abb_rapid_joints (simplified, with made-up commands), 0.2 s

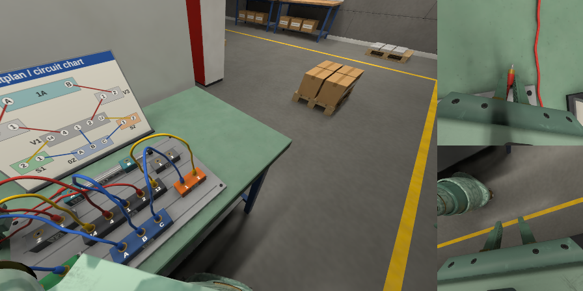R joints 136 90 -119 128 137 -120 31, 332 -397 178, 0 1 -100, 75 -66 0, 34. L joints 45 120 -91 124 -134 65 130, 110 604 23, -23 32 -92, 81 59 1, 13. Torso joints 342. Base. Head 12 47. Camera 143 17 497, 66 14 -74, 21 -98 0
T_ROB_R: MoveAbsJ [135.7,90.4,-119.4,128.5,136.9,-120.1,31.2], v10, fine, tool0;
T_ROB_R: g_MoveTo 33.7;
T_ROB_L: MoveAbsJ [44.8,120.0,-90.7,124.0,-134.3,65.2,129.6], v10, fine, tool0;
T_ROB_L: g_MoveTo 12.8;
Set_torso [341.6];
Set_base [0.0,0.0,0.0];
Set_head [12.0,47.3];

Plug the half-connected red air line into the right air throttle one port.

T_ROB_R: MoveAbsJ [135.7,90.3,-119.4,128.4,136.9,-119.9,31.1], v10, fine, tool0;
T_ROB_L: MoveAbsJ [46.1,125.5,-87.0,124.9,-124.5,63.3,120.4], v200, fine, tool0;
T_ROB_L: g_MoveTo 0.5;
Set_head [11.9,47.3];
